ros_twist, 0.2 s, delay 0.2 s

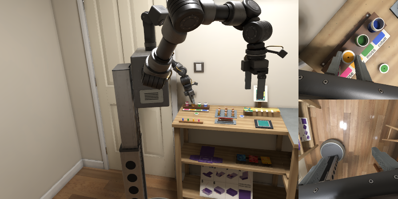R 439 -457 1334, 0 0 -100, 0 -100 0, 110. L 344 625 915, 29 8 -95, 25 -97 -1, 32. Base. Camera 116 -1307 1611, -7 94 -32, 100 5 -8

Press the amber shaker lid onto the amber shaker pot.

right_twist: {linear: {x: 0.000, y: 0.000, z: 0.000}, angular: {x: 0.00, y: 0.00, z: 0.00}}
right_gripper: {position: 0.110}
left_twist: {linear: {x: 0.000, y: 0.000, z: -0.003}, angular: {x: 0.00, y: 0.00, z: 0.00}}
left_gripper: {position: 0.018}
cmd_vel: {linear: {x: 0.000, y: 0.000}, angular: {z: 0.00}}
